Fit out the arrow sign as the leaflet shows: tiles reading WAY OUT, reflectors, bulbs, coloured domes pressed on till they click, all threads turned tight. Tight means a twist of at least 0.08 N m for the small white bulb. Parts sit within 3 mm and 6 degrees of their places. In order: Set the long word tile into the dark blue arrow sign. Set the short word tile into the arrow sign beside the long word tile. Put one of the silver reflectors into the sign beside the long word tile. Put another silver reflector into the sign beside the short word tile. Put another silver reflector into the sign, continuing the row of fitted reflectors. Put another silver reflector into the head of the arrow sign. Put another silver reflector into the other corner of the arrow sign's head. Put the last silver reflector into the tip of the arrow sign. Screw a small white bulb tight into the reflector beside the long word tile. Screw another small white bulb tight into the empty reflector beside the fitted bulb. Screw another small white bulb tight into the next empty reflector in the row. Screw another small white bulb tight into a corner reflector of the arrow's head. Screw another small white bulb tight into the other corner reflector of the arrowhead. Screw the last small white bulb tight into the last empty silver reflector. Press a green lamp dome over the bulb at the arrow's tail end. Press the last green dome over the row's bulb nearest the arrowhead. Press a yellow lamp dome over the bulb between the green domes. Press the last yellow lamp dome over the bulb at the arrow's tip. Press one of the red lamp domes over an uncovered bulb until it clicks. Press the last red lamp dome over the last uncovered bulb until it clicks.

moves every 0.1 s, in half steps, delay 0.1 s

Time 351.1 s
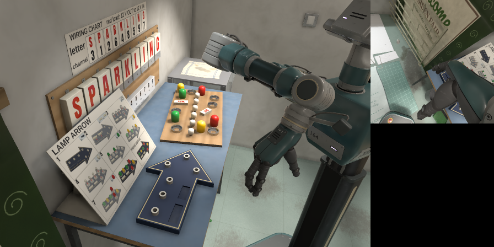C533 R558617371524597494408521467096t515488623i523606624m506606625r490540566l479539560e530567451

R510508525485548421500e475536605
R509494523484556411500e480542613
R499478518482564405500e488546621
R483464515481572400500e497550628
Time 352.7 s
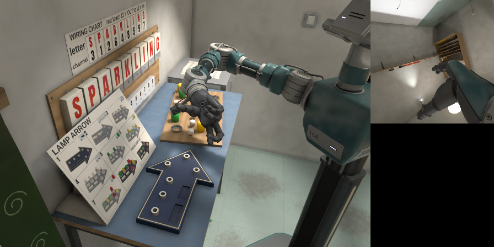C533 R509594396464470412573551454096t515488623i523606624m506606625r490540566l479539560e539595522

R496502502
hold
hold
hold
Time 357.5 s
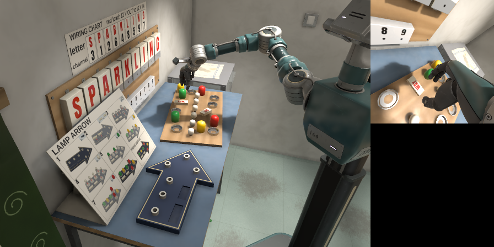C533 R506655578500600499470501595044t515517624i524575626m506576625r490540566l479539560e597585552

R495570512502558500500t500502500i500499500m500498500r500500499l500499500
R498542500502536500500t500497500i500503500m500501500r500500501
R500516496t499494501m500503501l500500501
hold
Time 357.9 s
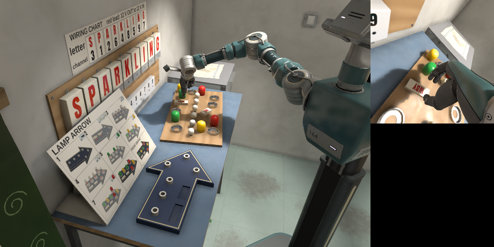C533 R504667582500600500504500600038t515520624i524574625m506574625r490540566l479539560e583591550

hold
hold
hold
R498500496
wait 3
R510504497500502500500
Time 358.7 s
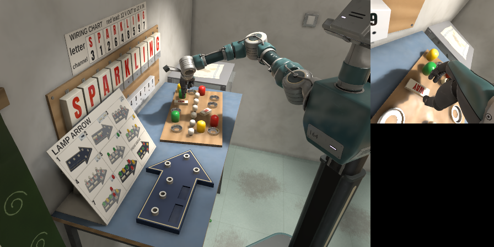C533 R504667581500600500503500600041t515519625i524575625m506574625r490540566l479539560e583592550

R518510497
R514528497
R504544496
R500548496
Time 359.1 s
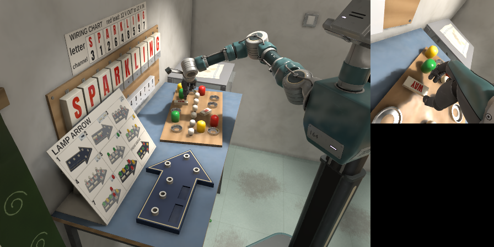C533 R507671581500600500504500600041t515519625i524575625m506574625r490540566l479539560e584591550

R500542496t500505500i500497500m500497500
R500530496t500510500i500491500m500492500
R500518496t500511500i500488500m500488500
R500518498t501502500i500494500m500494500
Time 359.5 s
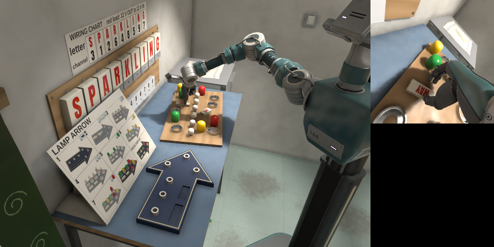C533 R507677581499600500504500600032t514522625i524569626m506569625r490540566l479539560e581592550

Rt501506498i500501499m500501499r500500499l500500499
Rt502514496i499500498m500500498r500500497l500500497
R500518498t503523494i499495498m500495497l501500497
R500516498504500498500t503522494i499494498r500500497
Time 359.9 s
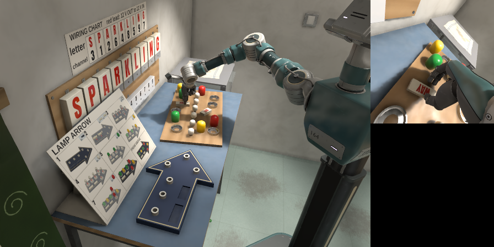C533 R506677581499600499504501600023t514527623i523565624m506565624r490540564l479539558e581593550

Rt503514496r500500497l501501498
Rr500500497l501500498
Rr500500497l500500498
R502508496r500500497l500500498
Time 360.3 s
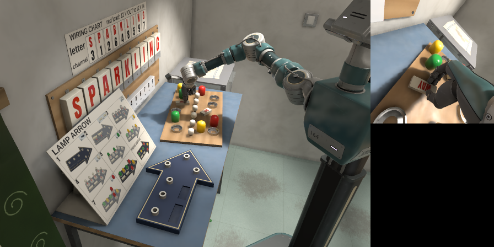C533 R507678582500600500505500600016t514533622i523562623m506565623r490540561l479540555e581593550

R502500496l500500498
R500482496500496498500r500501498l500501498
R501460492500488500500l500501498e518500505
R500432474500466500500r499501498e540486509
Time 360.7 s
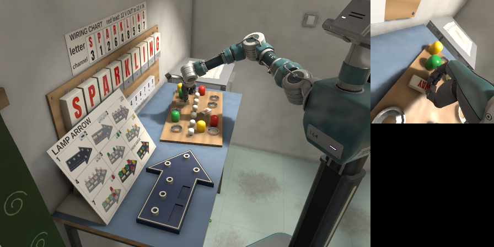C533 R507675582500600500502500600014t516535622i523562623m506565624r491541558l479540552e582592550

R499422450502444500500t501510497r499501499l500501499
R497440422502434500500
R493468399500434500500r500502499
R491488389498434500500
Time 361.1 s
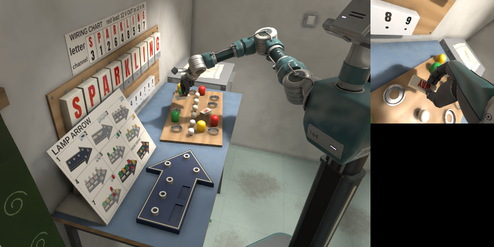C533 R506662570500600501464499593014t516535622i523562623m506566624r490542557l478541551e593587551

R492498385500432500500
R494502385500432500500
R494502385498434500500
R494500385498434502500
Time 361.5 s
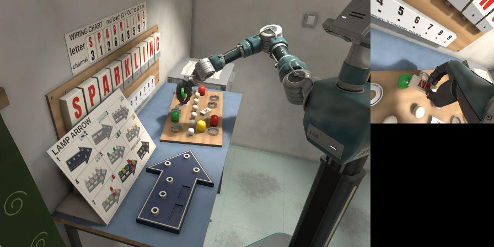C533 R505662546501600501424500565014t516535622i523562623m506566624r490543556l478541551e598584551

R494500385500434502500
R492502385500432500500e486510501
R492502385498432500500
R492502385498434500500
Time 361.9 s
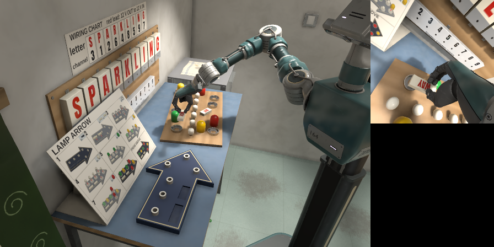C533 R503662523500600501402500521014t516535622i523562623m506566624r490543556l478541551e597584551

R494500385500434500500
R494502383500434500500
R492502385498434500500
R494502385498434500500
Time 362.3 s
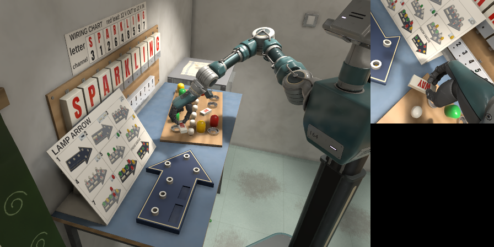C533 R502662500500600501404500473014t516535622i523562623m506566624r490543556l478541551e589586551

R494502385500434500500
R494502385500432500500
R494502383500432500500
R494500383500432502500
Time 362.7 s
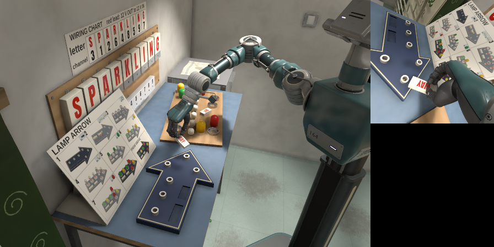C533 R500662476500600501428501431012t516537622i522560622m506567625r490543556l478541551e576595548

R494500383500434500500
R494500385500434500500
R496500385498432500500e414556434
R496502385498432500500e415546424
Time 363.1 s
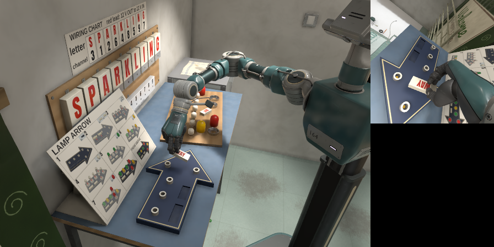C533 R498662453500600501469501405012t516537622i522560622m506567625r490543556l478541551e557609538

R496502385500434502500e416544410
R496500385500434502500
R498500386500434500500
R495500387500434502500
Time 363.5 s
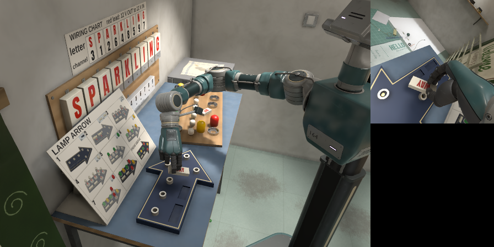C533 R497662429500600500517500401012t516537621i522560622m506567625r490543556l478541551e538619519

R495502387502432502500
R497504388502432502500
R497510390500434502500
R498532404500434502500
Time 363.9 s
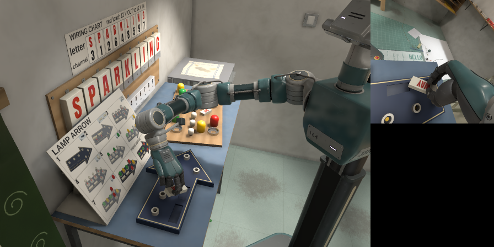C533 R495663406500600500562500421012t516537621i522560622m506567625r490543556l478541551e525623488

R499554424500434502500e493496365
R499562452500434502500
R499554478500438502500
R502534494500460502500
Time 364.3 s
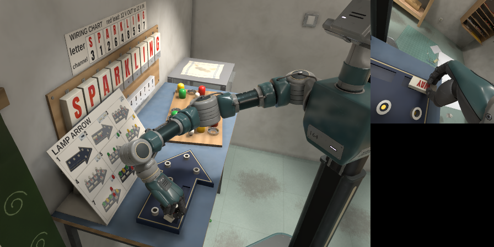C533 R495673392501600500591499459012t516537621i522560622m506567625r490543556l478541551e523622458

hold
Rt501510497i500495500m500491498
R502500500502500500500
Rt498486506i501507503m500504503r500497510l501498508
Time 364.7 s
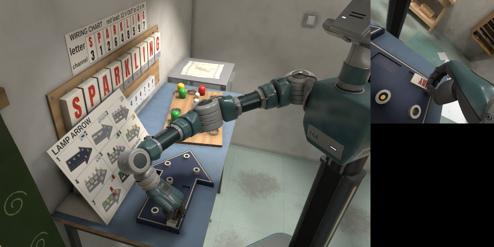C533 R495676392500600500596500470000t517546618i522558623m506558622r490543556l478541551e525622451

Rt498487506i501503502m500503503
Rt499496502m500500501r500499507
Rt499497501m500500501r500500502l500500502
R502502498i500499500
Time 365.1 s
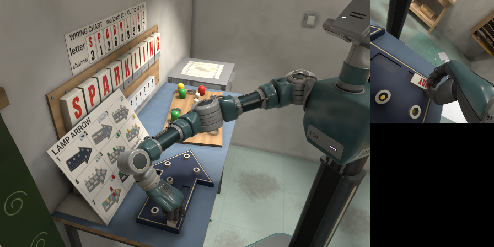C533 R495676392500600501596500471008t515537623i524561625m506559624r490540566l479539559e525622451

hold
R502500498
R502500500m500502501
hold
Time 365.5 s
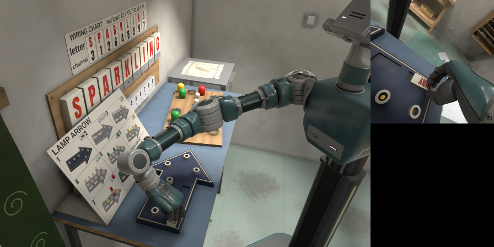C533 R495676392500600501596500471011t515534624i524560625m506559625r490540566l479539559e525622451

R502494500m500502501
R504486500500500502500t500497500i500502500m500504501
R508478505498498502500t500492500i500508500m500509500
R511478509t500487500i500513500m500513500
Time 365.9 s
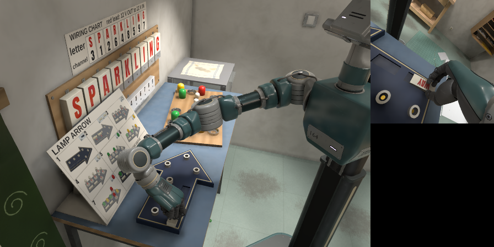C533 R495674392500600500596500471015t515532624i524561625m506563626r490540566l479539559e524622451

R513484513500496500500t500488500i500512500m500511500
R513490513m500506500
R509496509
hold
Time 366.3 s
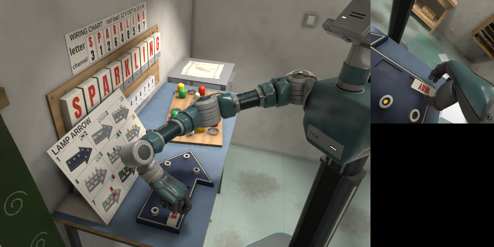C533 R497671395500600500596500473041t514519624i524575625m506575625r490540566l479539559e523622456

hold
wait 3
R504500500
hold
R504500500
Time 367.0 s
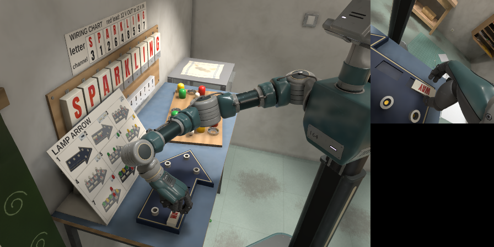C533 R497670395500600500596500473042t514519624i524575625m506575625r490540566l479539559e523622457

hold
hold
R502518498
R502536498500498500500
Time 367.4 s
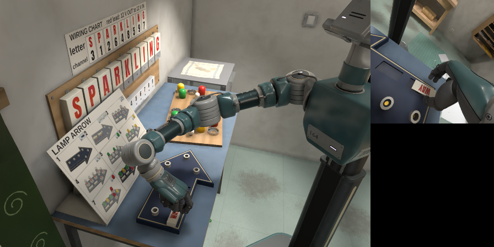C533 R497671395500600500596500473042t514519624i524575625m506575625r490540566l479539559e523622457

R504538498
R504528498t501504500i500498500m500497500
R502518498t501509500i500492500m500491500
R502514498t500513500i500489500m500488500
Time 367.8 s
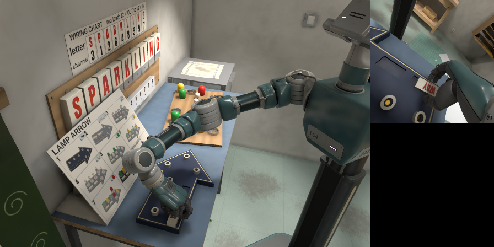C533 R497678395500600500596500473038t515521624i524574625m506573625r490540566l479539559e524625456

R502510498t500511500i500489500m500489500
Rt500499500i500498500m500499500
R502504500t501508498i499498499m500496498r500500499
Rt502518494i499494498m500492496r500500497l500500497
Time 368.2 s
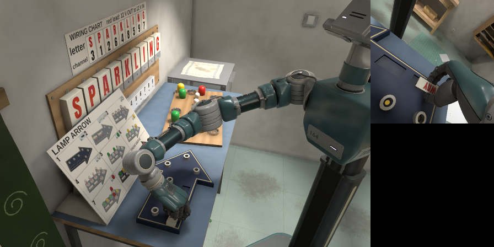C533 R498679395500600500596500474026t515526625i524566626m506566626r490540566l479539559e524625456

Rt502524492i499490497m499489495
Rr500500497
Ri499489497m499488496r500500497l501501498
Rr500500497l501501498
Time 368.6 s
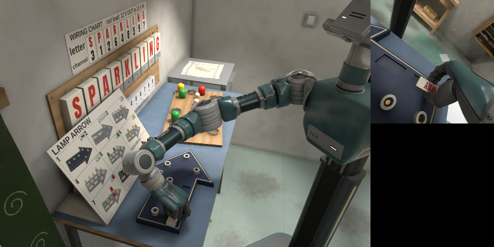C533 R497679395500600500596500474023t515528624i524566625m506566625r490540562l479539556e524626456

R502498498r500500497l501501498
R502490500t502523492i498489497m500488495r500501497l500500498
R502478500
R504470502500502500500r500501498l500500498
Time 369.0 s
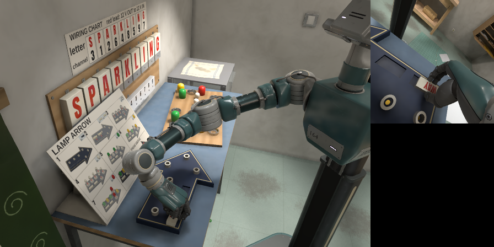C533 R497678395500600500596500473023t515528624i524566625m506566626r490540559l479540553e524625456

R507472511
R509484521500502500500
R507508518r499501499l500501499e498502536
R505528508500502500500
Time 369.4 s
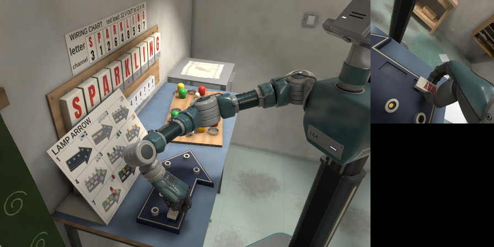C533 R498673398500600500596500472023t515528624i523566625m506565626r490541557l479541552e524624460

R504524500
Rr500502499
R502502498
hold
hold
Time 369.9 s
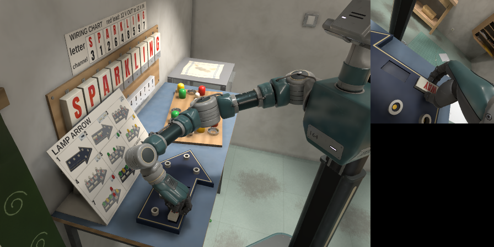C533 R499677399500600500596500472023t515528624i523566625m506565626r490543556l478541551e524625462

R504504498
R504510498
R504512498
R502512500
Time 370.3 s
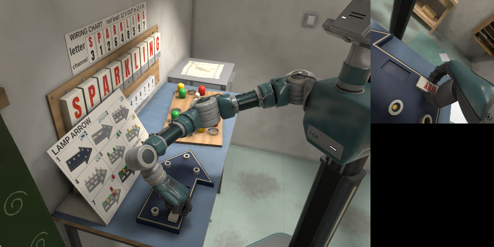C533 R499678399500600500596500472023t515528624i523566625m506565625r490543556l478541551e524626462

hold
hold
R502504498t502517495i499492498m499491497
R502506498t501506499i500497499m500497499
Rt500499500i500501500m500501500
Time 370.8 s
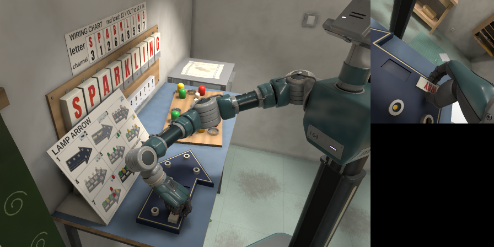C533 R499679399500600500596500472023t515528624i523566625m506565626r490543556l478541551e524626461

Rt500499500i500502500m500501500
Rt500499500i500502500m500502500
R502498500t500498500i500502500m500502500
R502482500500506500500t500494500i500505500m500506500r500499501l500499501
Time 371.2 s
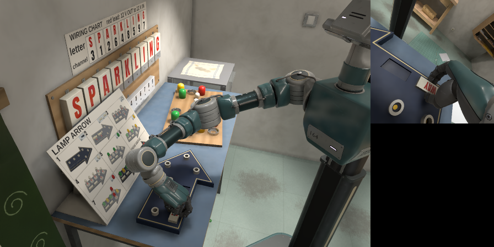C533 R499680398500600500596500472027t515526624i524568625m506568626r490543556l478541551e524627461

R504462502500514500500t500494500m500506500r500500503l500499504
R505438510500534500500t500496500r500499504l500499503
R508426527500554500500i500502500r500497505l501499506
R512434557498564500500t500499500i500502500m500501500r500498505e507488635
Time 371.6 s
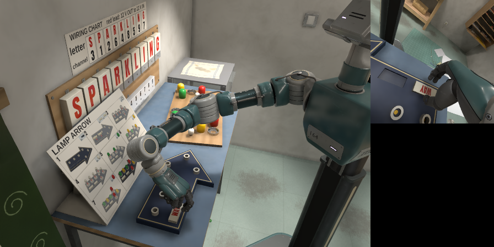C533 R499670400500600500589500455038t515520624i524573625m506574626r490542560l478540555e523625467

R520452586498566498500i500502500r500499505l501499504e524490658
R523476604498566498500r500500502e545494669
R527492608498566498500r500500502e561490664
R527500608500566498500e576480657
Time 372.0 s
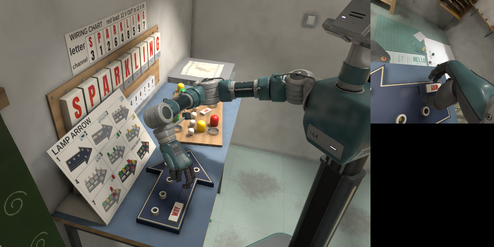C533 R503662419499600500559500419040t515519624i524575625m506574626r490540565l479539559e528623496

R527502610500564498500e588466648
R525502610500564498500
R525502610500566498500
R525502610500566500500
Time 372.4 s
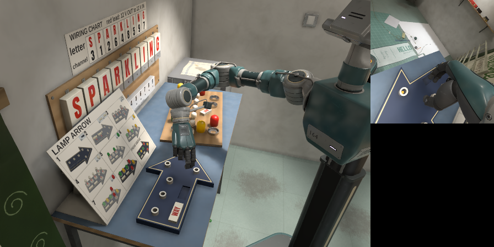C533 R508661442500600500515500401041t515519624i524575625m506575626r490540566l479539559e544616526

R525502610500564500500
R525502610500564498500
R525502610500566498500
R523504610500566500500
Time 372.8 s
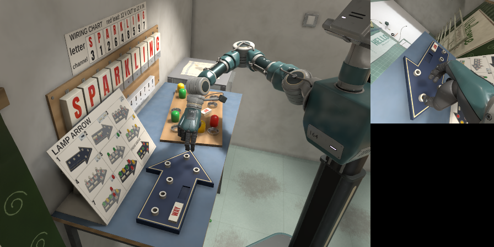C533 R514661465500600500467500405041t515519624i524575625m506575626r490540566l479539559e569600545

R523504610500564500500e613414520
R523504608500564498500e602424507
R525502608500566498500e592432496
R525504606500566498500e577434487
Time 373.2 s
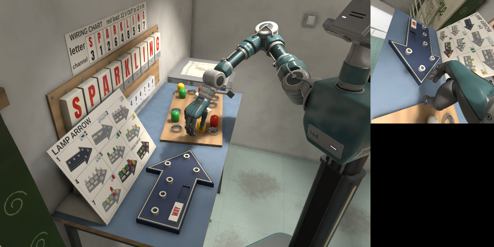C533 R519661489500600499428499431041t515519624i524575625m506575626r490540566l479539559e592580550

R523504606500566498500e565442482
R523504606500564498500e557462484
R523504606502564498500e563492494
R523504606502566500500
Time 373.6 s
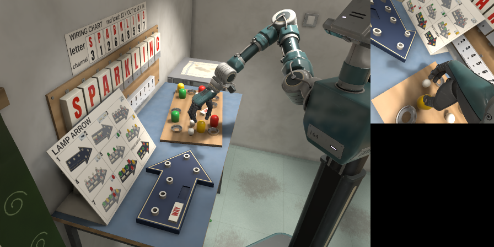C533 R524661513500600499404500472041t515519624i524575625m506575626r490540566l479539559e608568546

R521504606500566500500
R521502606500566498500
R523502606502566498500
R523504608502566498500
